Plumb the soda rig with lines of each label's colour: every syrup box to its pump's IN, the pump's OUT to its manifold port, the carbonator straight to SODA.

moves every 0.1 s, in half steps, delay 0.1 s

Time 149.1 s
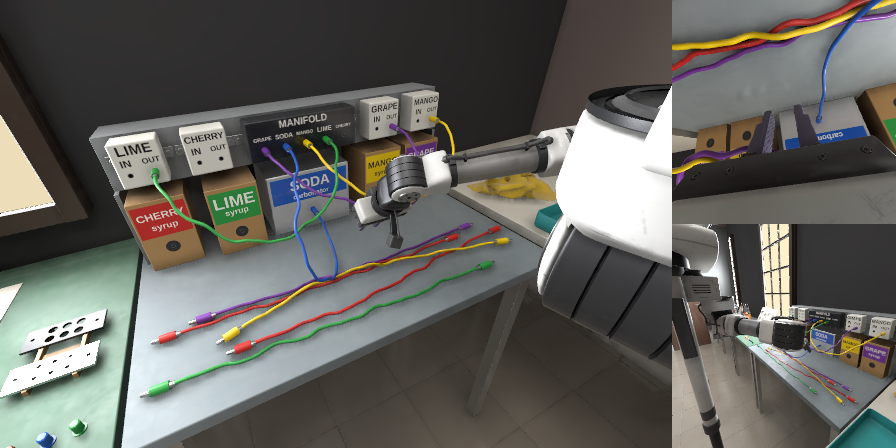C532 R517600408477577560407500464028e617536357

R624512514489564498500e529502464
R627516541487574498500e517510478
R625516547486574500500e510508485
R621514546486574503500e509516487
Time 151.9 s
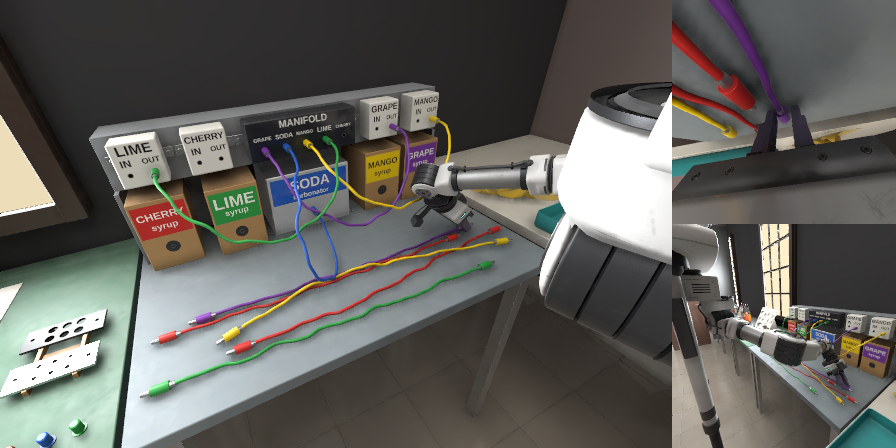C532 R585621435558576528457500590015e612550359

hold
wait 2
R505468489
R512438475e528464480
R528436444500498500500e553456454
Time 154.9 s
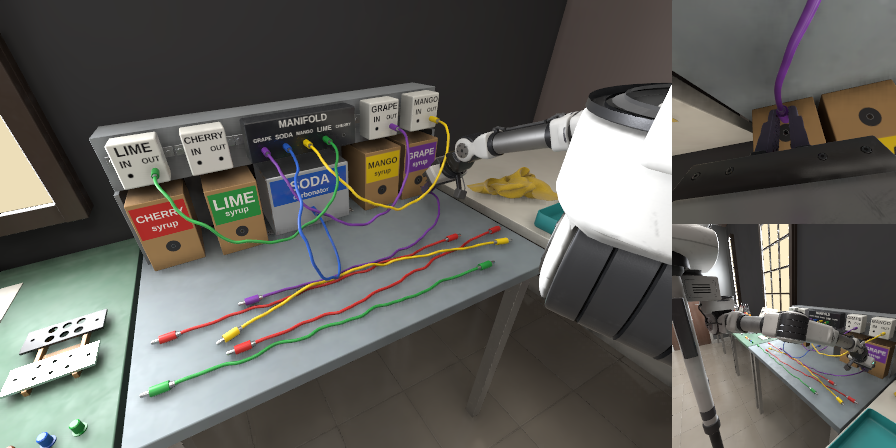C532 R568611474473577558409500458014e611532362

hold
hold
hold
hold
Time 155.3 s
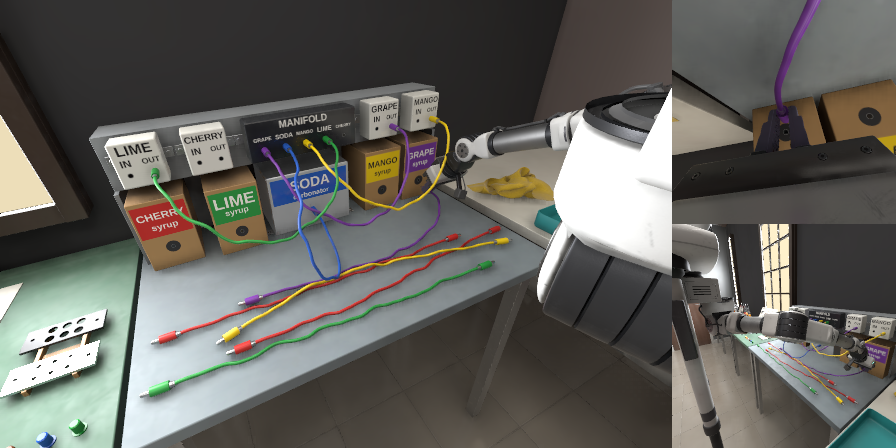C532 R568610474473577558409500458014e611532362

hold
R501498503
R503488514
R502478526
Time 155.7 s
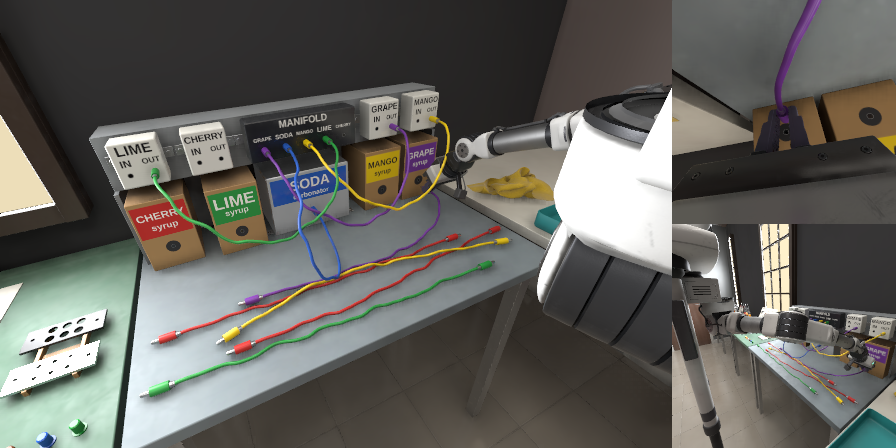C532 R568610475473577558409500458014e611532362

R499480530
R492492529
R488498528
R489500524
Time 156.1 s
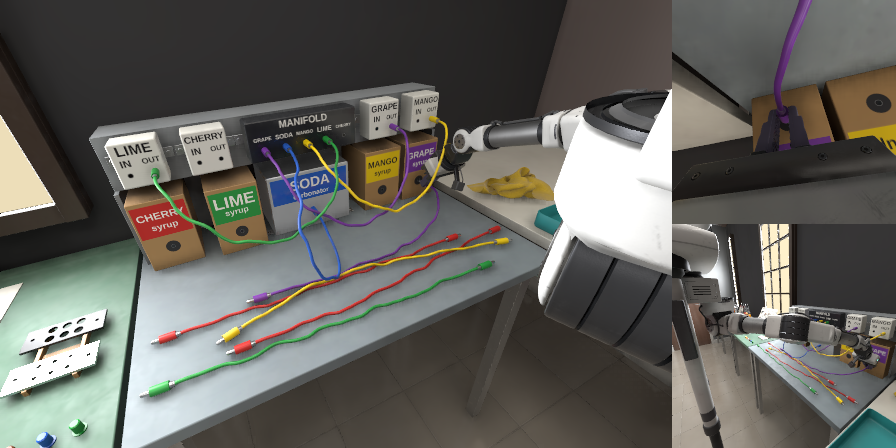C532 R567607480473577558409500458014e608534364

R492500516
hold
hold
hold
R495500511
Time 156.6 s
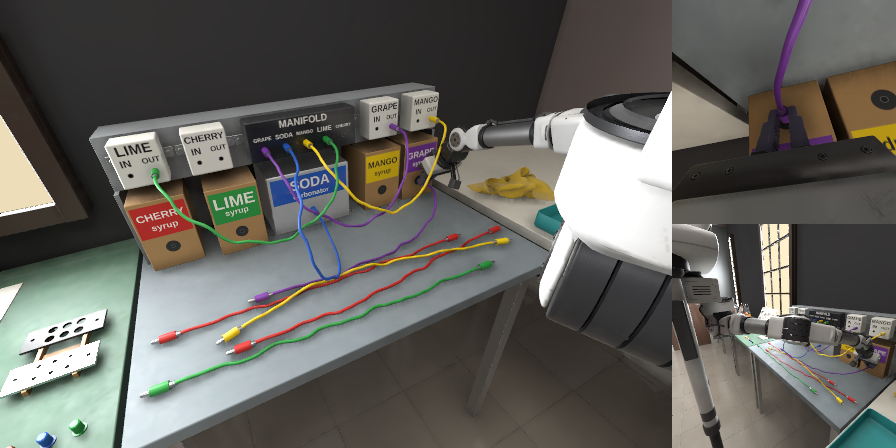C532 R566607483473577558409500458014e605536366

R492502519
R488504525
R487506530
R489502524498500499500
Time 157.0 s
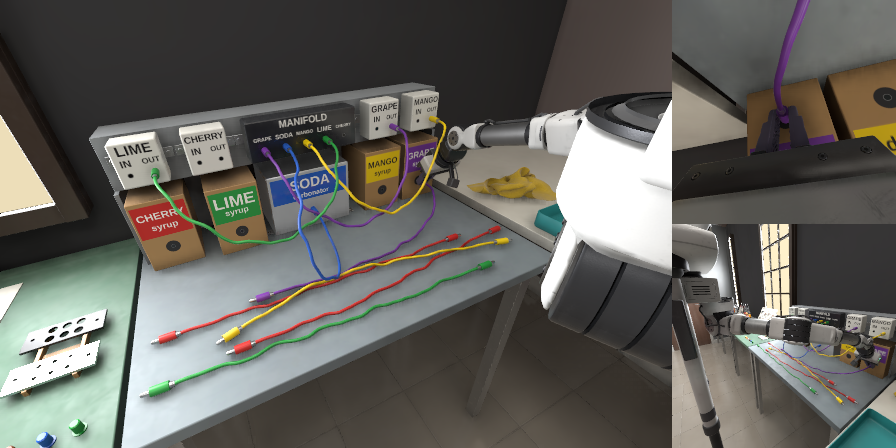C532 R565608484473578557409500458014e603537368

R490498522497502498500
R490498522499502497500
hold
hold
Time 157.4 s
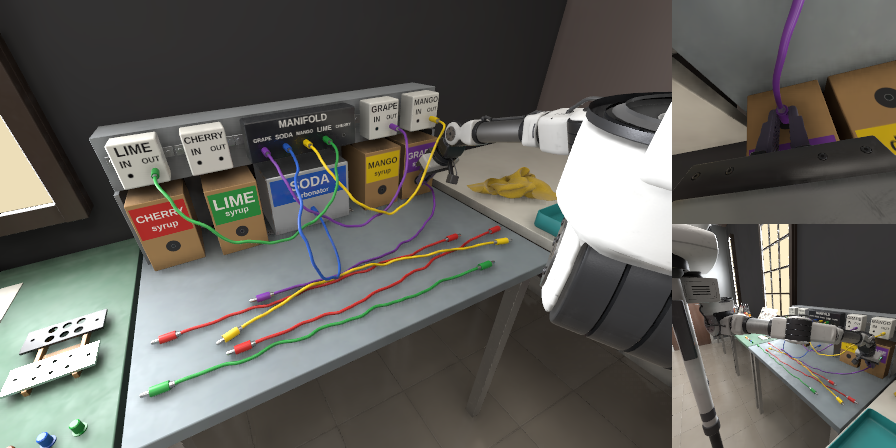C532 R565608485475581553409500458014e600538369

hold
R494500508511502505500e511494495
R498500499515502506500
R499500497
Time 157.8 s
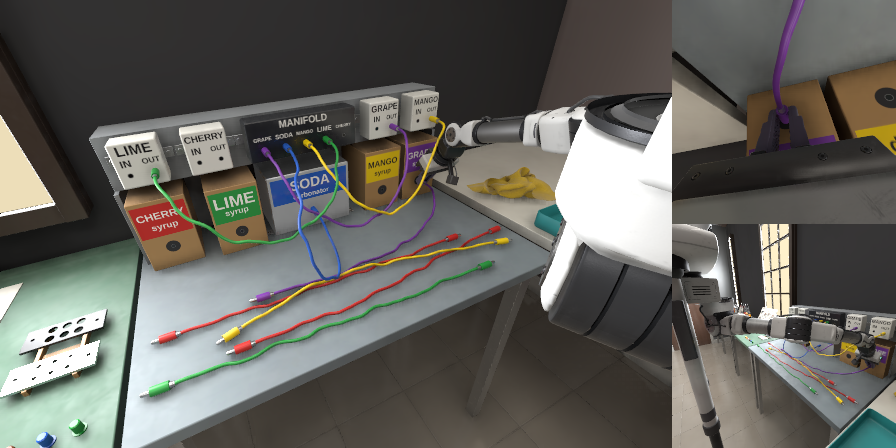C532 R565608485474579555409500458014e601537369

R499500497505500503500
hold
hold
hold
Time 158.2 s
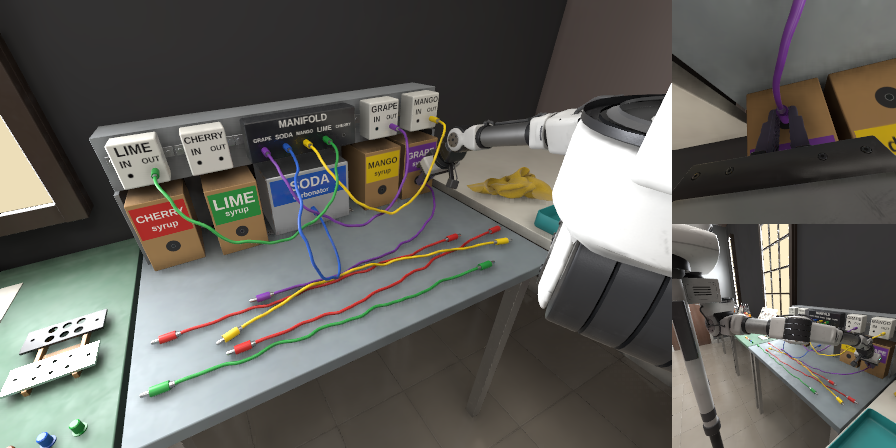C532 R565608485473577558409500458014e604537367

R499500497500500500515
hold
hold
hold
